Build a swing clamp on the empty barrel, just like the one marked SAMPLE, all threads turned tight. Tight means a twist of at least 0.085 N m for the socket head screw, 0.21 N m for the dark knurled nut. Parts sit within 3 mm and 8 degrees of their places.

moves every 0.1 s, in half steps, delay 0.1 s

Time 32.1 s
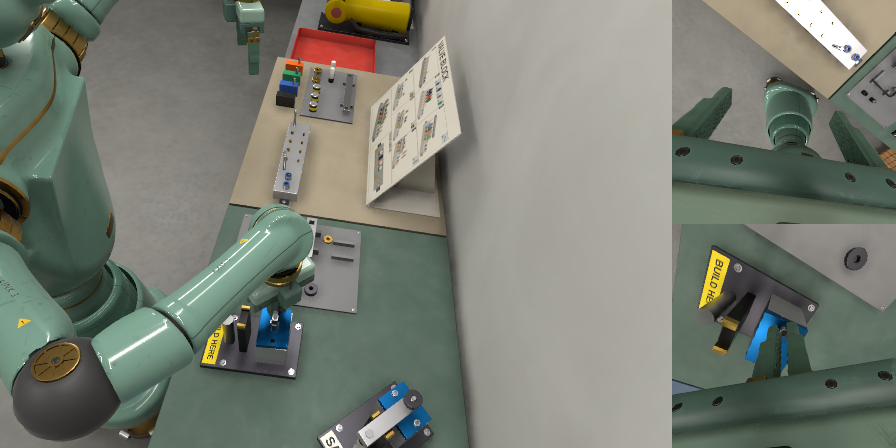C550 R496675338501600501580499560009e450614282 L467632466500600500533500406110e411593511

hold
hold
R500498500502550501500
R500498500501598502500
R500500500499618502500
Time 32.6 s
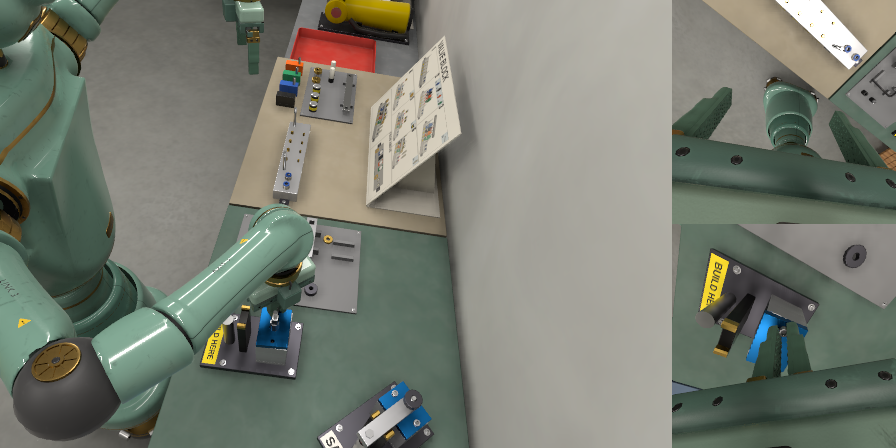C550 R496675339501600501587499549009e450614282 L467632467501600500533500406110e411593511

R498500501499618502500
R498498499500620500500
R498498499500620500500
R498498499500620500500
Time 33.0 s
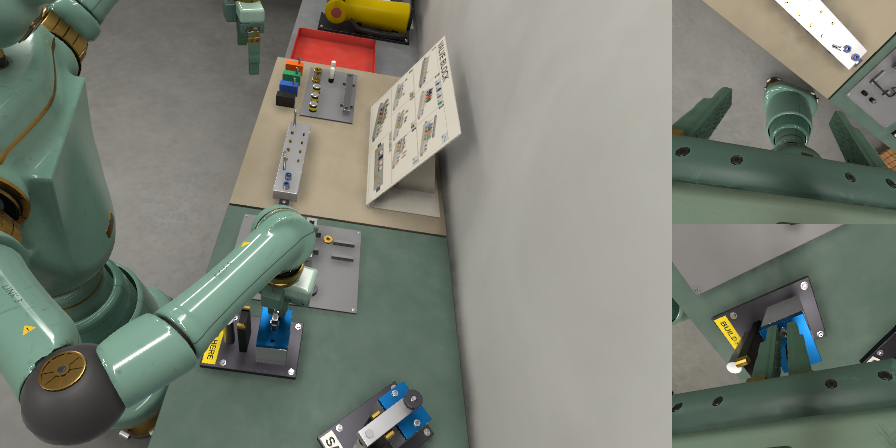C550 R496676339500600501594500465009e451617281 L467632466500600500533500406110e411593511

R498498499499620502500
R498498499499620502500
R498498499499620502500
R498498499500620500500e499506498
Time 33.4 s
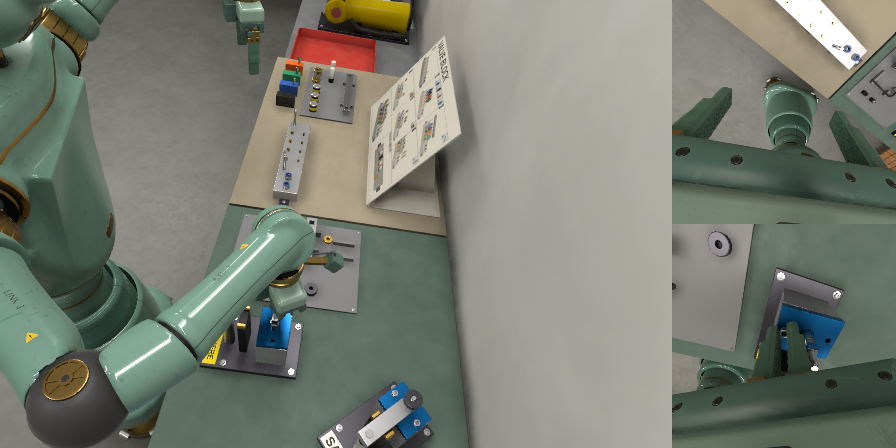C550 R496676338500600501533501406009e451620281 L467632467500600500533500406110e411593511

R498498499500620500500
R498498499499620502500
R498498499499620502500
R498498499499620502500
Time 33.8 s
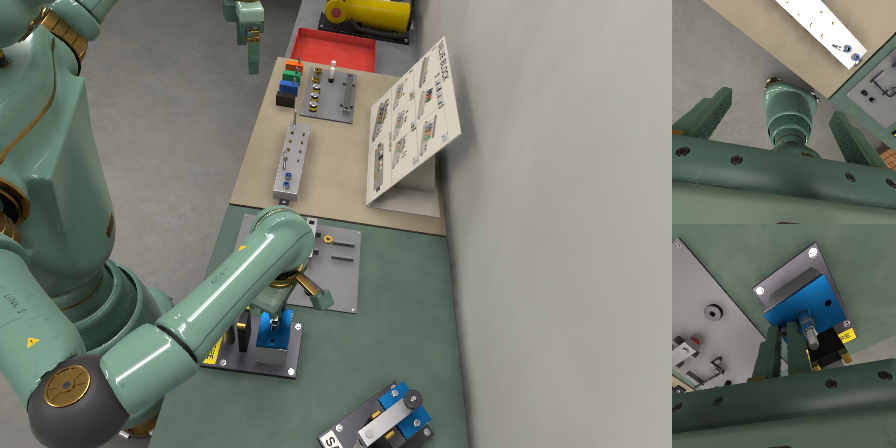C550 R496676338501600501448502414009e451622281 L467632467501600500533500406110e411593511

R498498499499620502500
R498498499499620502500
R498498499499618502500
R498498499500620500500
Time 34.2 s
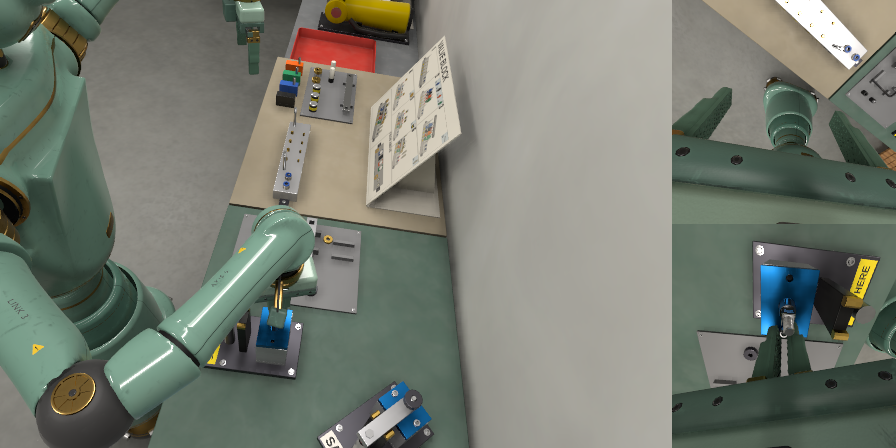C550 R496676338500600501401500485009e451626281 L467632467500600500533500406110e411593511

R498498499500612500500
R498498499500572500500
hold
hold
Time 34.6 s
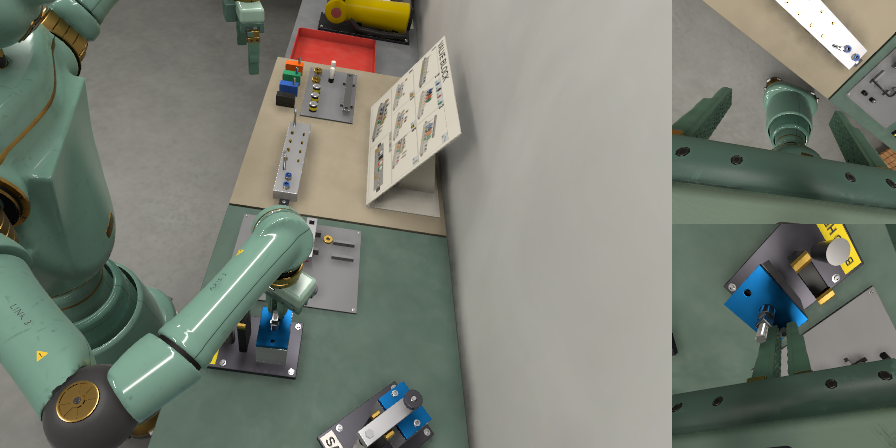C550 R496676338501600501417500556009e451629281 L467632467501600500533500406110e411593511

hold
R498498499500500500510
R498498499500500500509
hold
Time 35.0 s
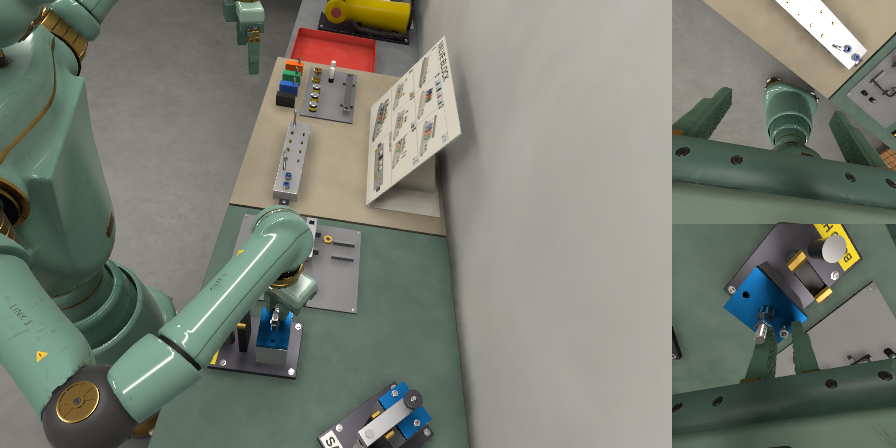C550 R496676338501600501418500557019e451629281 L467632466501600500533500406110e411593511

hold
R499496504500476500500
R498490506498432499500
R500488508498398499500
R500492508498386501500
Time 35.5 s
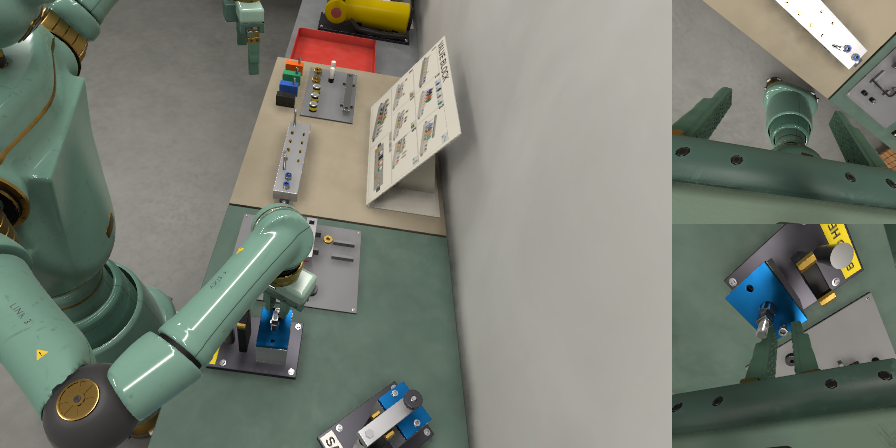C550 R496675339501600501407500538018e452628281 L467632466500600500533500406110e411593511

R499496504498386501500
R498498499498386501500
R498498499499386502500
R500498500499386502500
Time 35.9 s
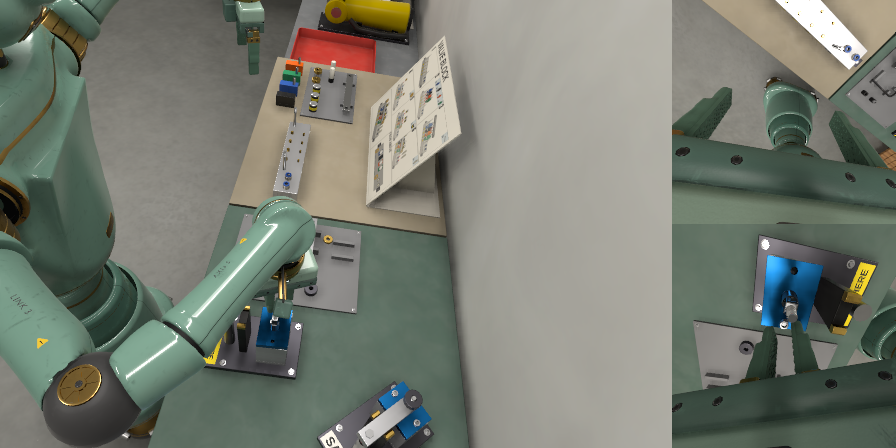C550 R496674340500600499410500457018e453624283 L467632467500600500533500406110e411593511

R500500500499386502500e499476502
R500500500499386502500
R498498499499386502500
R498498499499386502500
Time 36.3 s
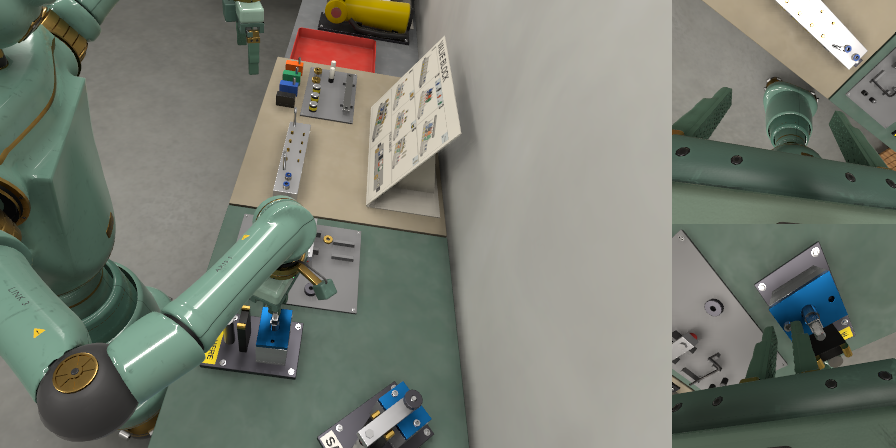C550 R496674340500600498472498404018e453619283 L467632467500600500533500406110e411593511

R500498500499386504500
R500498500499386504500
R500498500499386504500
R498500499499386504500
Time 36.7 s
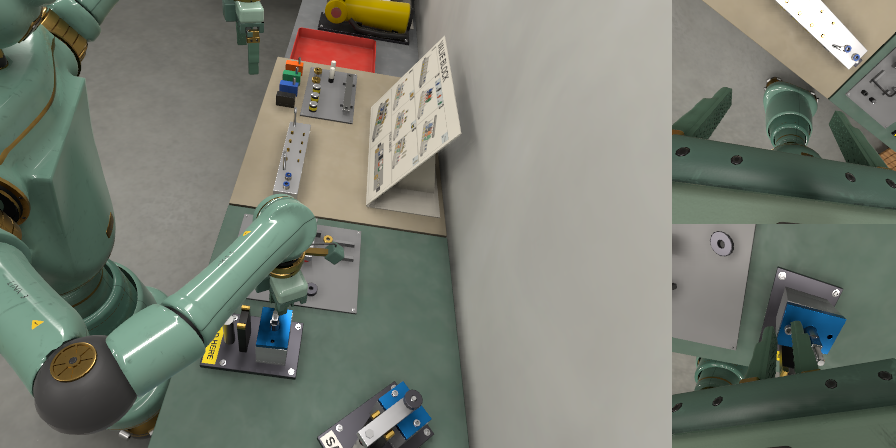C550 R496674340500600497552497415018e453616284 L467632467501600500533500406110e411593511

R498500499498386506500
R499500498498386506500
R499502496498386506500
R498508491498386506500
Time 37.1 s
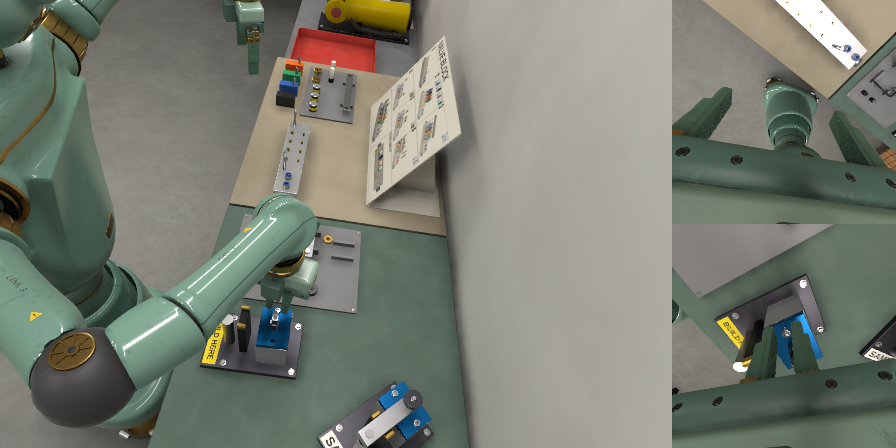C550 R496674340500600495598499482018e453613285 L467632467501600500533500406110e411593511

R498508491498410506500
R499504496499454504500
hold
hold
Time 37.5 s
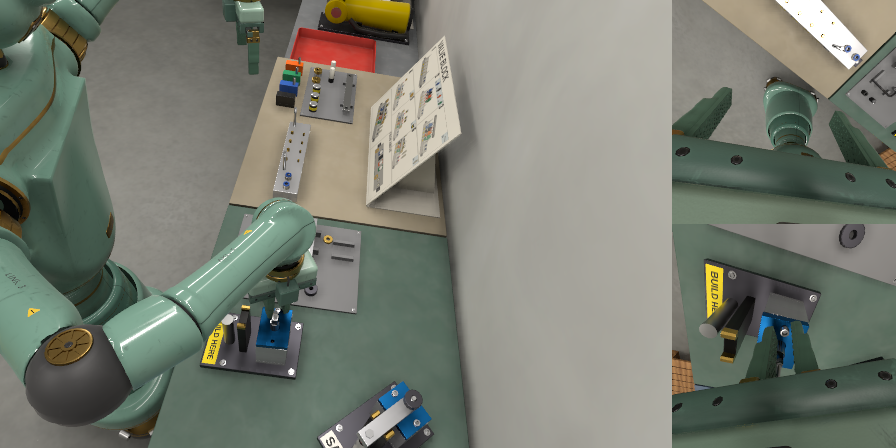C550 R496676338500600494591503542018e452612285 L467632466501600500533500406110e411593511

hold
R498500499500502500482
hold
hold
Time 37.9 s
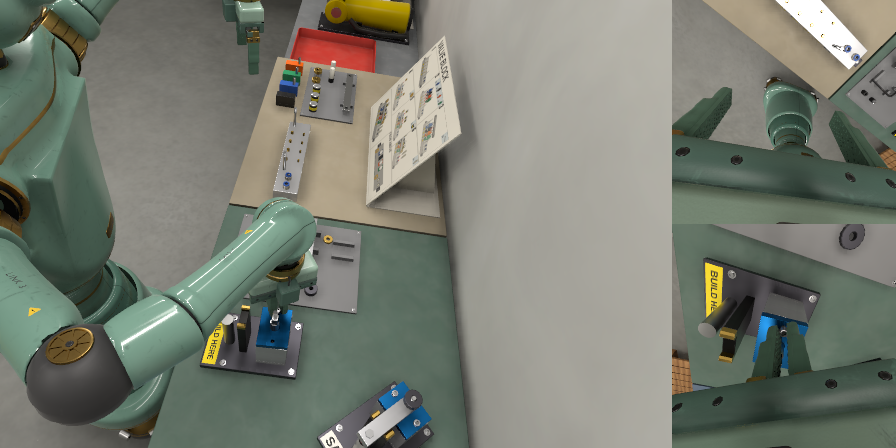C550 R496676338500600494591503542009e453612285 L467632467501600500533500406110e411593511

hold
R498500499501524498500
R498500499501568496500
R498500499500602494500
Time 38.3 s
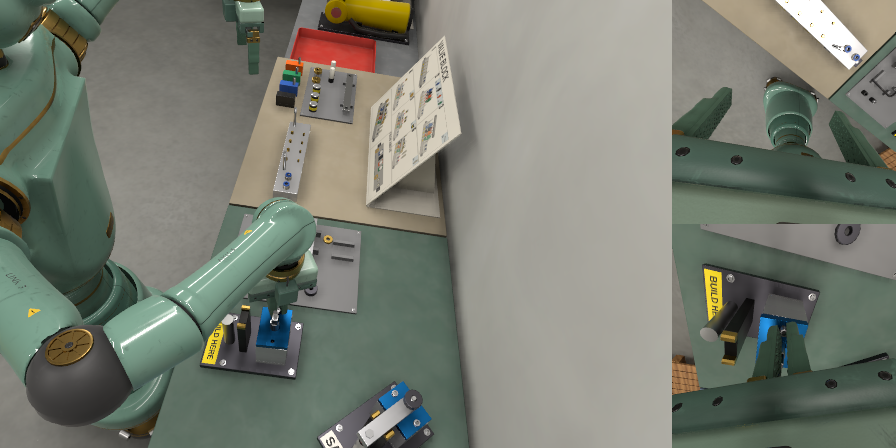C550 R496675338500600494598501521008e452613284 L467632467501600500533500406110e411593511

R498500499500612494500
R498500499500614494500
R498500499498614493500e501510498
R498500499498614491500
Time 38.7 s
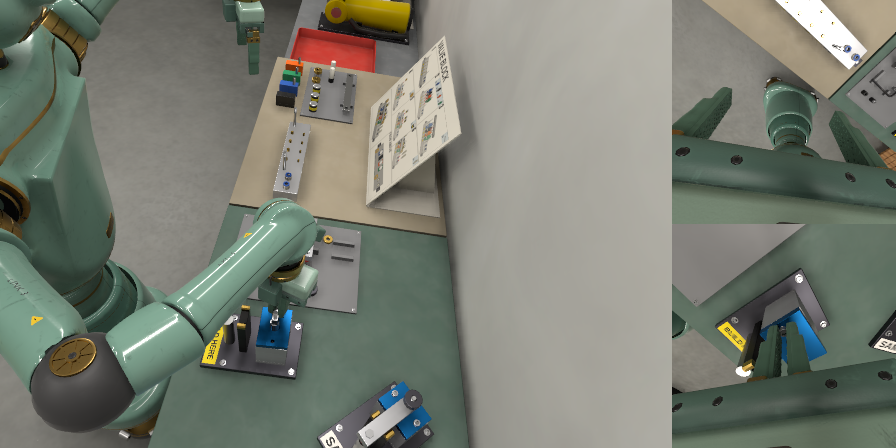C550 R496675338499600494587498451008e453615284 L467632466500600500533500406110e411593511

R498500499498614491500
R498500499500614494500
R498500499500614494500
R498500499498614493500
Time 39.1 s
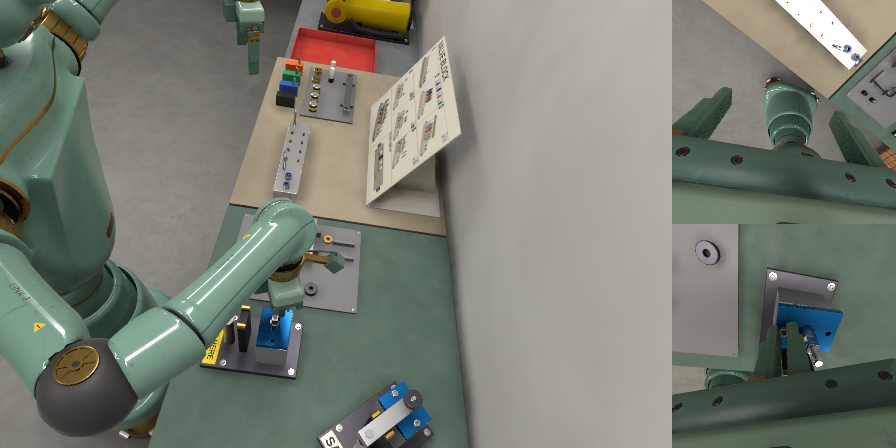C550 R496675338500600494522495403008e453618284 L467632467500600500533500406110e411593511

R498500499498614491500
R498500499500614492500e502512501
R498500499500614494500
R498500499500614494500
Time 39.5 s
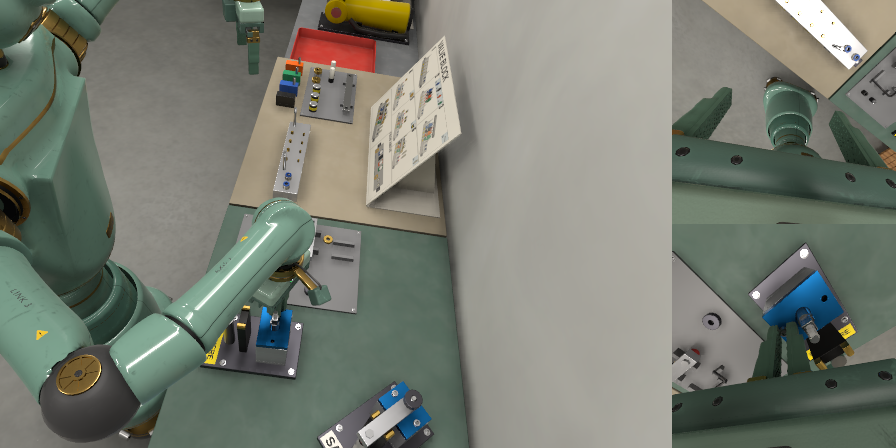C550 R496675338500600495442496419008e453621283 L467632467501600500533500406110e411593511

R498500499498614493500
R498500499500614494500
R498500499500614494500
R498500499500614494500
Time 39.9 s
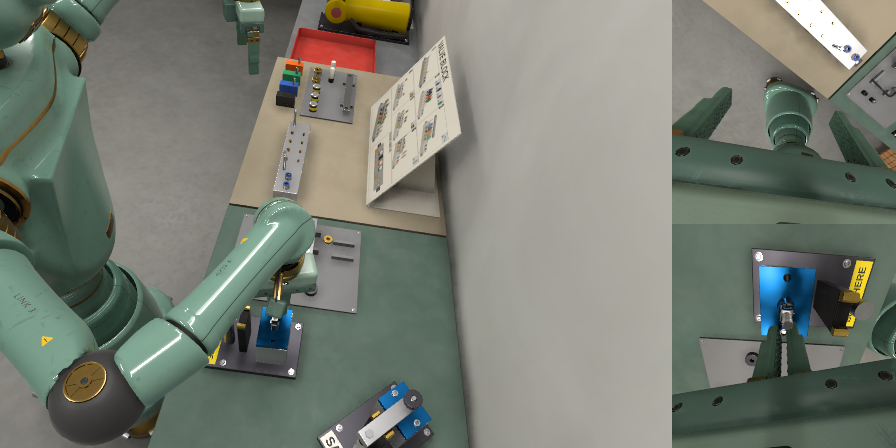C550 R496676338500600494401499488008e453625283 L467632467501600500533500406110e411593511

R498500499500614494500
R498500499500590494500
R498500499499546496500
hold
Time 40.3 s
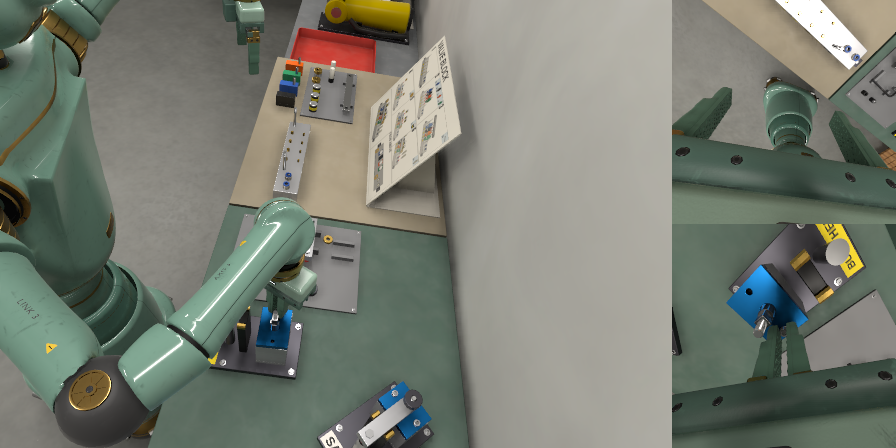C550 R496676338500600494417503556008e453628283 L467632467500600500533500406110e411593511

hold
R498500499499498502510
R498500499499500502509
R498500499500500500500
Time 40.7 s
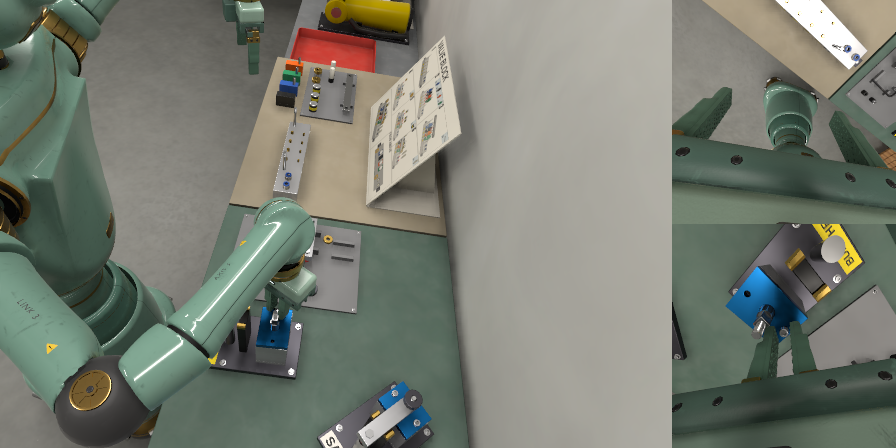C550 R496676338500600494418503557018e454629284 L467632466501600500533500406110e411593511

hold
R499498502500492500500
R499494504501454502500
R500488506501412504500
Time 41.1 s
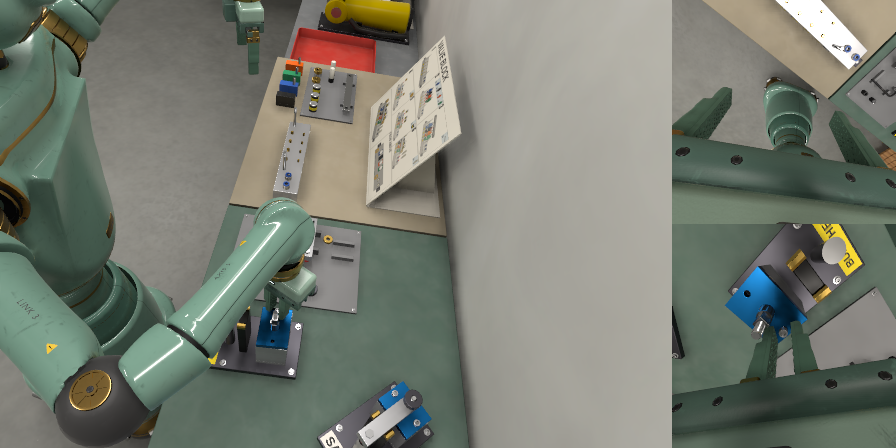C550 R496676339500600494415503552017e454629284 L467632466501600500533500406110e411593511

R500488506500390506500
R498494506500386508500
R499498504500386508500
R499498502500386506500
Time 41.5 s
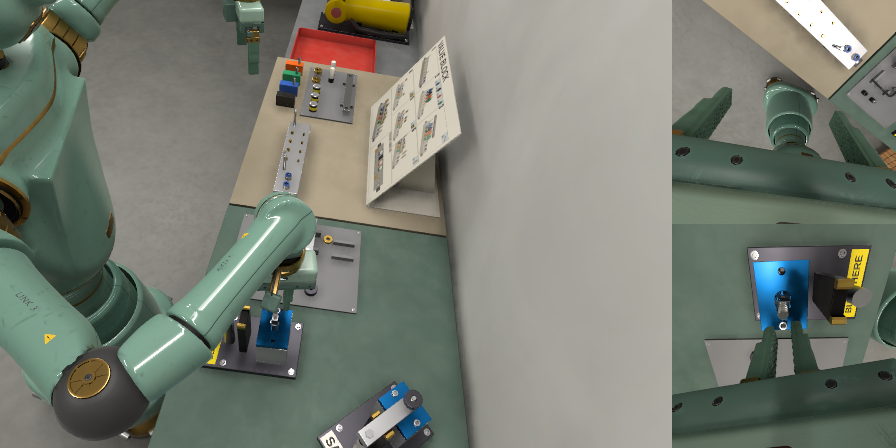C550 R496674340499600494403498476017e454625284 L467632467501600500533500406110e411593511

R498498499502386507500
R498498499502386507500e496476499
R498500499500386506500
R500498500500386506500
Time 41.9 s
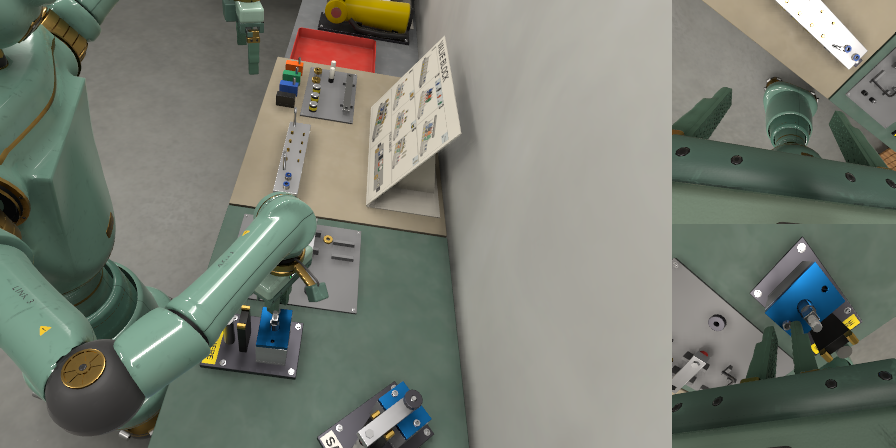C550 R496674340500600494453495412017e454620284 L467632466501600500533500406110e411593511

R498498499500386506500
R500498500502386507500
R498500499502386509500
R500498500500386506500
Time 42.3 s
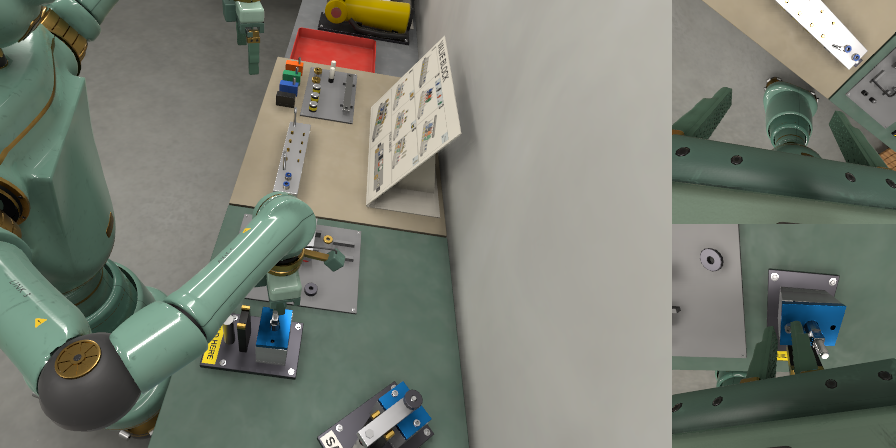C550 R496674340500600494534495406017e453617285 L467632466500600500533500406110e411593511

R500498500500386506500
R500498500500386506500
R499500498500386508500
R499502496500386506500
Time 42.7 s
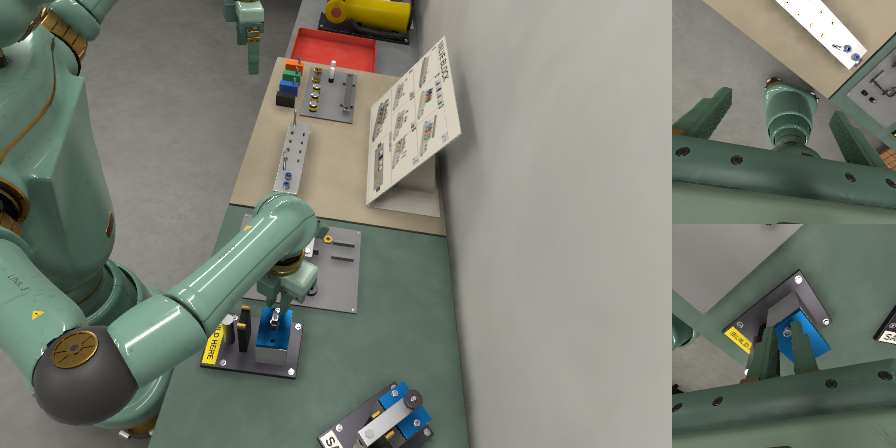C550 R496674340500600494593498462017e453614285 L467632467501600500533500406110e411593511

R498506493502386507500
R498510491502394507483
R498506493501432504500
R499502498499474502500
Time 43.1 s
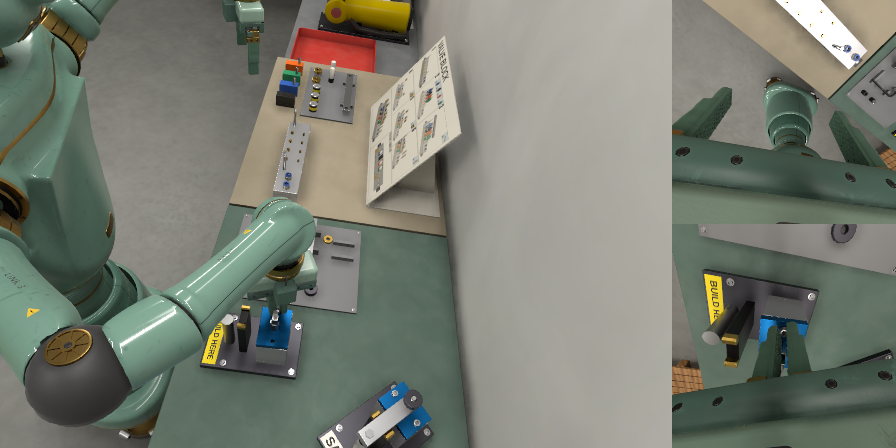C550 R496675339500600495592502538008e452612285 L467632467501600500533500406110e411593511

hold
R499502498500510500500
R499502498499548498500
R499502498499590496500
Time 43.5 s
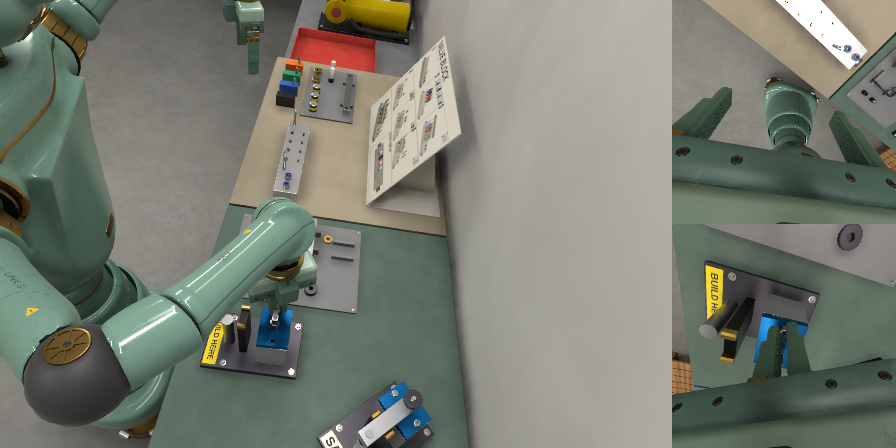C550 R496675339500600495595501531008e452612284 L467632467501600500533500406110e411593511

R499502498500612494500
R499502498498616493500
R497502497498618493500
R497502497500618494500e502508501
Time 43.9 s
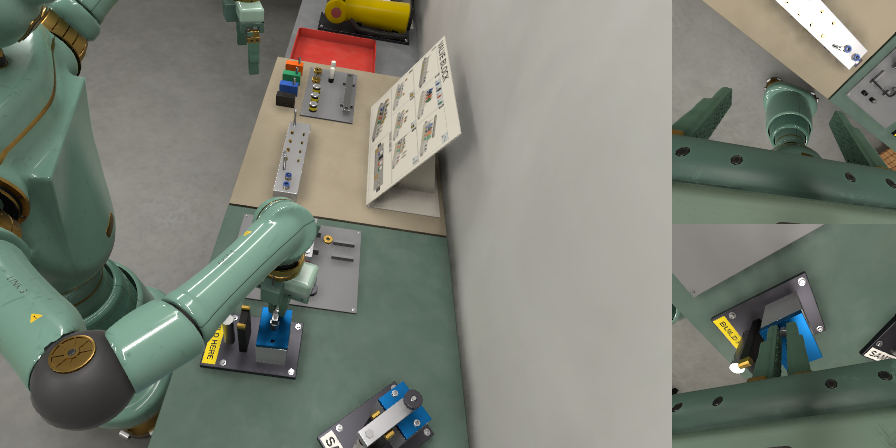C550 R496675339500600494592498462008e453615284 L467632467501600500533500406110e411593511

R496502499500618494500
R496502499498616493500
R496502499498616493500
R496502499500618494500
